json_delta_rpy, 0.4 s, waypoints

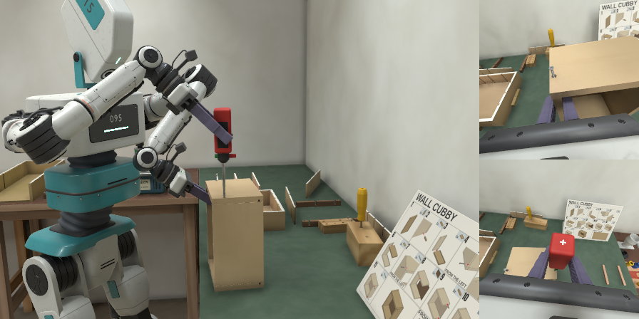R 557 -50 404, 61 37 -71, 52 -86 0, 42. L 448 95 173, 64 51 -57, 63 -78 0, 15. Base. Camera 1162 -1036 577, -49 85 -20, 87 50 -2

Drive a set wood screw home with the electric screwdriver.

{"right": {"position": {"x": 3.9, "y": -0.1, "z": -15.0}, "rotation": {"roll": -0.1, "pitch": 0.0, "yaw": -0.8}, "grip": 0.01}, "left": {"position": {"x": 1.0, "y": 0.1, "z": -1.1}, "rotation": {"roll": -0.1, "pitch": 0.0, "yaw": 0.1}, "grip": 0.00}, "base": {"forward": 0.1, "left": 0.0, "turn_left": 0.0}}
